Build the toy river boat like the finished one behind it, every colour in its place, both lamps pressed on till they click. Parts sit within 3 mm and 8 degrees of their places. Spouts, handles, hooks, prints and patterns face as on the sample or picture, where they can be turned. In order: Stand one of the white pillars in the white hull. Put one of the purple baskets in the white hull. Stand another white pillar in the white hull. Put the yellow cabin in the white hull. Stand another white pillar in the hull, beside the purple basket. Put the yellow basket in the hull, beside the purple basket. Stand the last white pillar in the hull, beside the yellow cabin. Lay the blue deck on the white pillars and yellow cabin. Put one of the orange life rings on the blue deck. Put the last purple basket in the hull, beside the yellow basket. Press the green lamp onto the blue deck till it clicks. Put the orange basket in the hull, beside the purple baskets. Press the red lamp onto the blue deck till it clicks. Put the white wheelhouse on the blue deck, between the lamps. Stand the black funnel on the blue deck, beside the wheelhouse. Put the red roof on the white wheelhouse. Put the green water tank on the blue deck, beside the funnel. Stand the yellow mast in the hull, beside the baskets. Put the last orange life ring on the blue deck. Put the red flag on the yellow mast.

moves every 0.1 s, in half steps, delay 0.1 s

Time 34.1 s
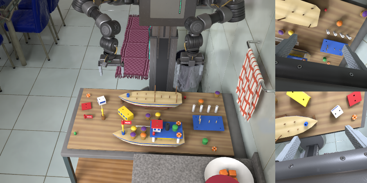C544 R461768563500600500400500504110e426678609 L568761558500600500600500496110e621681586

hold
B500500498
B500500492
B500500482
B500500472
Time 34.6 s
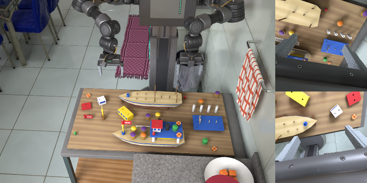C544 R460768564500600500400500505110e426678610 L567761557500600500600500495110e620681586

R496500502 B500500463
L494500500 B500500455
R496500502 B500500448
B500500441
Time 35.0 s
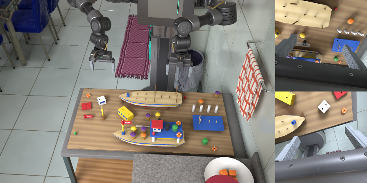C544 R445768575500600500401500516110e418678622 L551761556500600500599500483110e608681579

B500500434
B500500428
R498500502 L498498502 B500500423
B500500419
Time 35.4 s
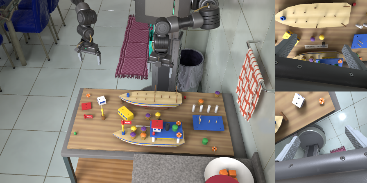C544 R424768596500600500406500535110e406678647 L524761557500600500594500465110e586681570

L498498502 B500500416
B500500414
R502498502 B500500412
B500500412
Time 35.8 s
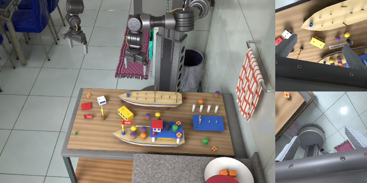C544 R401768633500600500419500559110e397678690 L487761568500600500581500441110e546681563

B500500413
B500500414
B500500417
B500500422
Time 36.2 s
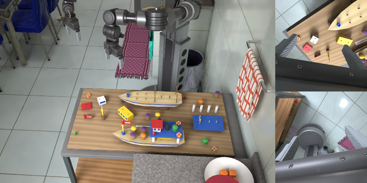C544 R390768665500600500434500575110e398678718 L460761584500600500566500425110e521681566

B500500426
B500500431
B500500437
B500500444
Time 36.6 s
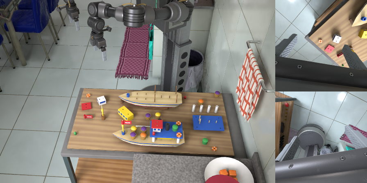C544 R387768701500600500452500588110e408678755 L437761606500600500548500412110e488681576

R500500498 B500500452
L502500498 B500500461
R502498496 B500500470
R502498496 L504500496 B500500478
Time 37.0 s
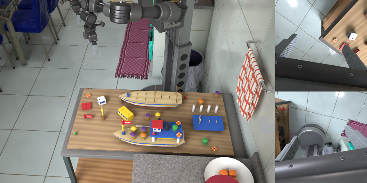C544 R388768720500600500463500593110e416678770 L427761620500600500537500407110e474681584

B500500487
R500500496 L502500496 B502500495
B509500500
B521500501
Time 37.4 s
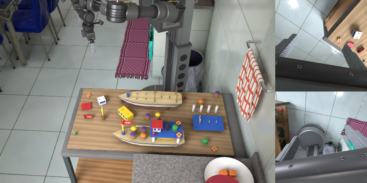C544 R388768723500600500465500594110e417678772 L425761622500600500535500406110e471681584

B535500501
B547500500
B555500500
B561500500
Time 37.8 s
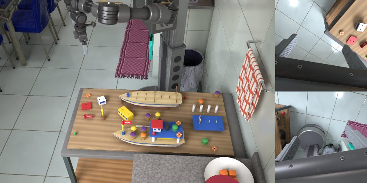C544 R375768718500600500465500594110e406678768 L411761616500600500535500406110e460681580

B563500500
B563500500
B560500500
B554500500
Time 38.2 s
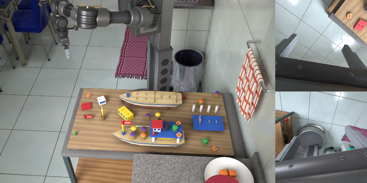C544 R350768708500600500465500594110e382678759 L387761607500600500535500406110e436681572

B546500500
B534500500
B521500500
B509500501
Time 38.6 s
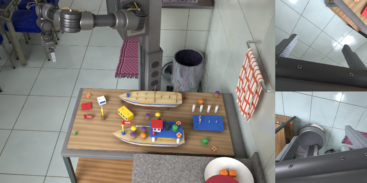C544 R332769702501600500465500594110e362678752 L369762601501600500535500406110e417681564

B502500504
B499500511
B499500520
B500500529
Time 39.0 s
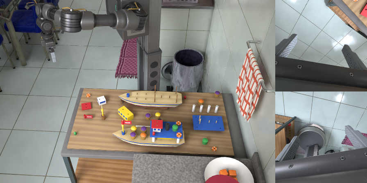C544 R333768698500600500463500593110e360678749 L372761598500600500537500407110e419681562

R498502494 B500500536
L502500496 B500500543
R504498498 B499500549
R504496500 B499500557
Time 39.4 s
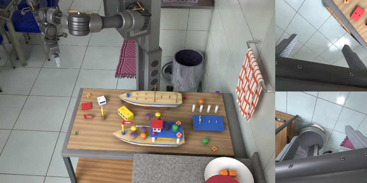C544 R331769679500600500452500588110e352678733 L382761584500600500548500412110e434681555

B499500563
L502500498 B500500569
R500500496 B500500573
B500500577
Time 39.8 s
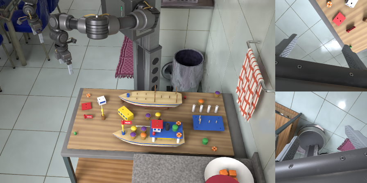C544 R334768649500600500436500577110e345678706 L402761566500600500564500423110e458681546

L502500500 B499500581
B499500584
B499500587
B499500588
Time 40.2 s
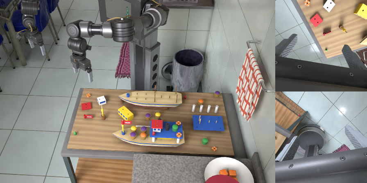C544 R345768613500600500420500560110e342678671 L431761548500600500580500440110e490681543

R502500498 B499500589
B500500589
B500500588
B499500587
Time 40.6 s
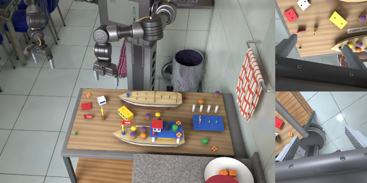C544 R366768579500600500407500538110e349678634 L465761538500600500593500462110e524681547

B499500585
B499500582
B500500577
R498500502 B499500573
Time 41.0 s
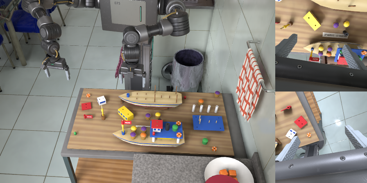C544 R393768553500600500401500515110e363678602 L499761536500600500599500485110e553681559

B500500569
B499500564
B500500557
B499500551
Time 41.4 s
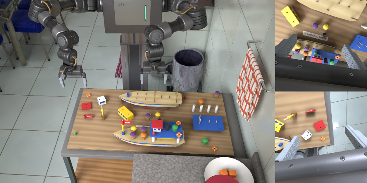C544 R417768537500600500400500497110e379678581 L524761540500600500600500503110e574681573

B500500544
R496500500 L498500500 B500500536
L496500500 B500500529
R496500500 B500500521
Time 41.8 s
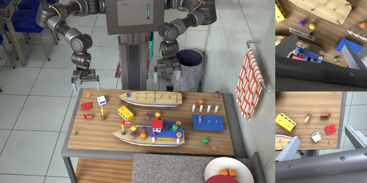C544 R432768530500600500401500486110e390678569 L539761545500600500599500514110e585681583

B500500513
R496500502 L496498500
hold
hold
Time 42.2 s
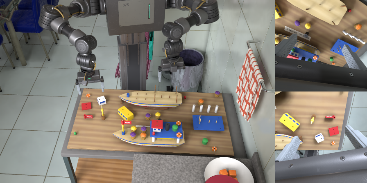C544 R436768529500600500401500483110e392678567 L542761546500600500599500517110e587681585

hold
L502500500
hold
hold
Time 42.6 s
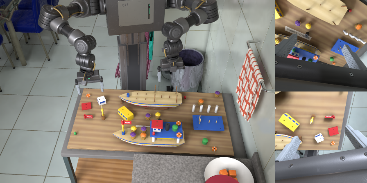C544 R435768529500600500401500483110e392678567 L542761546500600500599500516110e587681585

hold
R502500500500500500460 L502500500500502500460
R522504502500494500460 L516506501500506500460e513492507
R548508502500488500460 L536514501500514500460e521486512
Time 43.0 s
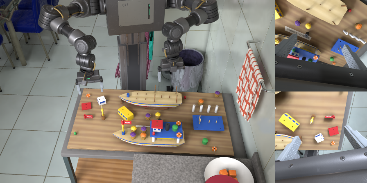C544 R436769529500600500402500482091e393678566 L542762546500600500599500515103e587681585

R581514504500480500460 L560524502500522500460e534480520
R603516504500476500472 L576532502500528500460e544490521
R615520506500472500500 L586536502500532500460e552500522
R619520505500472500500 L590538501500536500470e556514522
